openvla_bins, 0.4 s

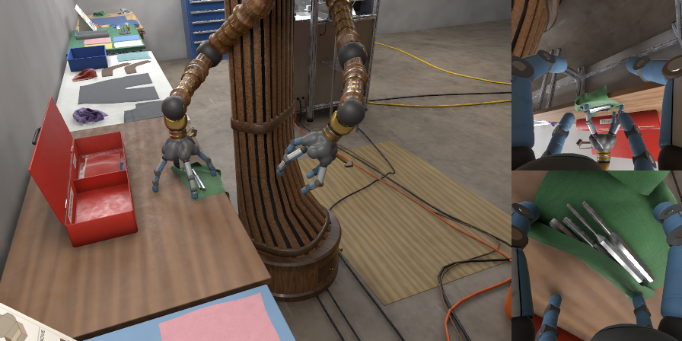R -261 35 1401, 3 86 51, 44 44 -78, 195, tips 0 -111 178, 110 0 178, 0 112 178, -110 0 178. L 137 9 1288, -52 64 56, 38 76 -53, 119, tips 0 70 179, 70 0 179, 0 -69 179, -69 0 179. Base. Camera 1599, -3 -86 -51

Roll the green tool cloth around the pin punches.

127 131 121 128 132 129 255 128 130 129 127 128 129 128 127 129 128 128 128 128 128 128 128 128 128 156 128 128 128 128 128 128 128 128 128 128 128 128 128 128 128
